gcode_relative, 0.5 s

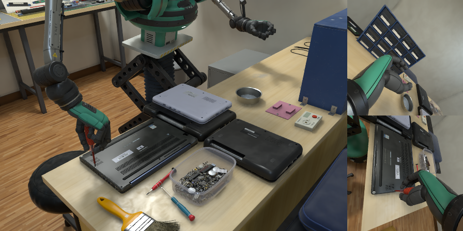R 209 -647 89, -6 -22 -97, 71 68 -20, 10, tips 16 33 124, 25 58 125, 6 56 125, -10 43 56, -22 42 51. L 363 212 207, 37 -93 -2, -93 -36 -3, 42, tips 15 -18 124, 23 -75 126, 6 -75 125, -10 -40 66, -21 -39 60. Base. Camera 765 -1092 584, -47 72 -51, 84 54 -2

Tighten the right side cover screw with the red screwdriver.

T1 G91 G1 X0.6 Y-1.7 Z-1.0 A0.1 B0.3 C-40.9 S0.6
T2 G91 G1 X0.0 Y0.0 Z0.0 A0.0 B0.0 C0.0 S42.0
